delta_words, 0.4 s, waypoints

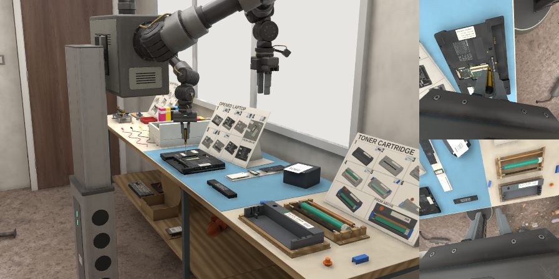R 194 216 1611, 0 100 0, 48 0 -88, 30. L -114 501 2096, 1 100 1, -100 1 -4, 14. Base. Camera 1457, 0 24 97, 100 0 0

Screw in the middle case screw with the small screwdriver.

R right 1 away 1 L left 1 up 2 away 1 tipnear 1 ccw 2 close 14 B500500500
